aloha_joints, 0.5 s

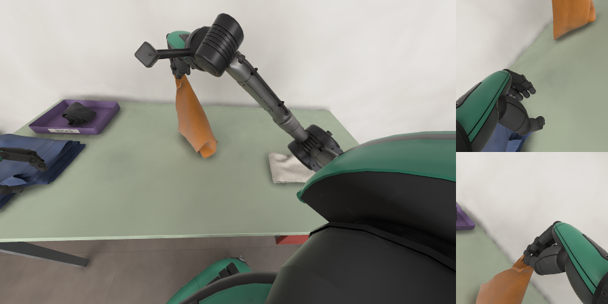R joints 52 43 -26 130 18 -86 45, 554 -191 1132, 57 -3 -82, 82 -4 57, 0, tips 16 40 124, 22 52 126, 4 50 125, -11 42 119, -28 49 109. L joints 54 57 -42 88 100 -57 -42, 579 235 929, 14 -21 -97, -56 79 -25, 47, tips 15 -16 124, 21 -78 126, 4 -78 125, -12 -79 121, -28 -80 109. Torso joints 244. Base. Head -34 41. Camera 123 -48 1295, 53 -42 -73, -56 -83 7
[0.935, 0.988, -0.732, 1.540, 1.741, -0.991, -0.739, 0.49, 0.015, -0.016, 0.124, 0.021, -0.078, 0.126, 0.004, -0.078, 0.125, -0.012, -0.079, 0.121, -0.028, -0.080, 0.109, 0.906, 0.749, -0.459, 2.261, 0.314, -1.498, 0.779, 0.00, 0.016, 0.040, 0.124, 0.022, 0.052, 0.126, 0.004, 0.050, 0.125, -0.011, 0.042, 0.119, -0.028, 0.049, 0.109, 0.244, 0.000, 0.000, 0.000, -0.600, 0.719]

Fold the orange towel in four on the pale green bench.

[0.935, 0.988, -0.732, 1.540, 1.742, -0.991, -0.739, 0.49, 0.015, -0.016, 0.124, 0.021, -0.078, 0.126, 0.004, -0.078, 0.125, -0.012, -0.079, 0.121, -0.028, -0.080, 0.109, 0.956, 0.715, -0.470, 2.245, 0.281, -1.451, 0.764, 0.00, 0.021, 0.083, 0.098, 0.018, 0.024, 0.111, 0.005, 0.037, 0.119, -0.011, 0.043, 0.119, -0.028, 0.050, 0.109, 0.244, 0.000, 0.000, 0.000, -0.599, 0.720]
